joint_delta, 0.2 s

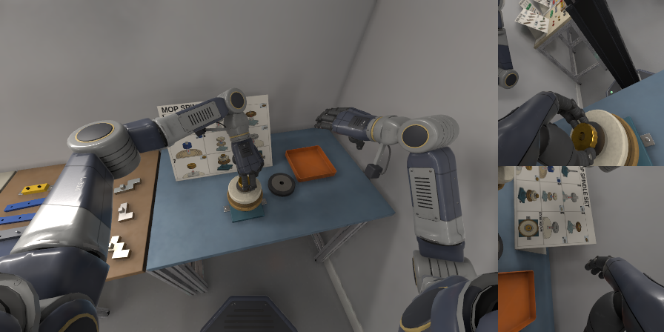R joints 57 50 -45 106 56 -75 -49, 562 -277 260, 59 -20 -78, 54 82 20, 96, tips 15 -23 117, 21 117 118, 4 118 118, -13 118 115, -28 114 95. L joints 9 87 -91 54 123 -99 -109, 464 14 158, 1 -1 -100, 91 41 1, 32, tips 15 -23 124, 24 -70 125, 6 -71 125, -10 -43 56, -22 -42 51. Torso joints 625. Base. Head 0 49. Camera 112 -1 633, 66 0 -75, 0 -100 0

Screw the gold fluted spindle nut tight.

R500502501500501499501500t500500500i500501500m500499501r500499500l500501500 L444504492440479425386485t500482496i498509498m500509497r500500500l500500500 B500500500 E500500
